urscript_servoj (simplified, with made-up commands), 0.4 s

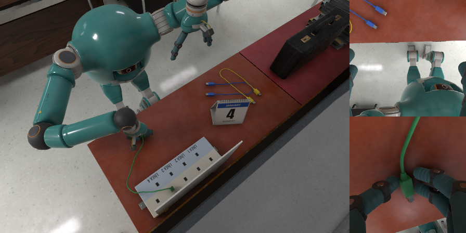R joints 110 63 -55 107 102 -97 -170, 487 -113 20, -8 16 -98, -49 -87 -10, 18, tips 0 -19 146, 12 15 146, -12 16 147. L joints 170 72 -84 94 -47 115 -23, 404 171 304, 0 0 -100, 0 -100 0, 126, tips 0 75 145, 12 -74 147, -12 -74 147. Torso joints 271. Base. Camera 839 -189 844, -38 27 -89, 54 84 2
right: servoj([1.9242, 1.1007, -0.9531, 1.8745, 1.7751, -1.6935, -2.9595])
right: rq_move(218)
right: set_thumb([0.000, -0.019, 0.146])
right: set_index([0.012, 0.015, 0.146])
right: set_middle([-0.012, 0.016, 0.147])
left: servoj([2.9590, 1.2493, -1.4733, 1.6415, -0.8131, 2.0129, -0.3929])
left: rq_move(0)
left: set_thumb([0.000, 0.075, 0.145])
left: set_index([0.012, -0.074, 0.147])
left: set_middle([-0.012, -0.074, 0.147])
set_torso([0.271])
set_base([0.000, 0.000, 0.0000])

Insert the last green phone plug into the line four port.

right: servoj([1.9364, 1.0750, -0.9720, 1.8485, 1.7687, -1.7175, -2.9541])
right: rq_move(235)
right: set_thumb([0.000, -0.018, 0.146])
right: set_index([0.012, 0.009, 0.146])
right: set_middle([-0.012, 0.007, 0.146])
left: servoj([2.9583, 1.2492, -1.4736, 1.6398, -0.8138, 2.0130, -0.3946])
set_base([0.000, 0.000, 0.0002])
